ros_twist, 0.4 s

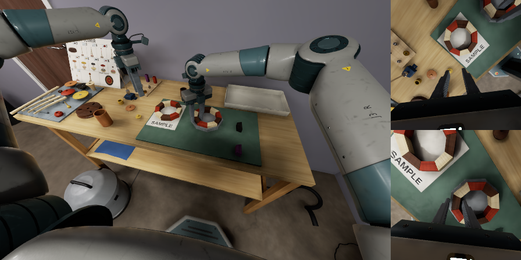R 610 111 54, 0 0 -100, 64 -77 0, 39. L 610 390 174, -1 -1 -100, -65 -76 1, 39. Camera 133 19 519, 64 13 -75, 21 -98 0

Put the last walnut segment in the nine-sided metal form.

right_twist: {linear: {x: -0.068, y: -0.116, z: 0.200}, angular: {x: 0.00, y: 0.00, z: 0.00}}
right_gripper: {position: 0.039}
left_twist: {linear: {x: 0.000, y: 0.000, z: 0.000}, angular: {x: 0.00, y: 0.00, z: 0.00}}
left_gripper: {position: 0.039}
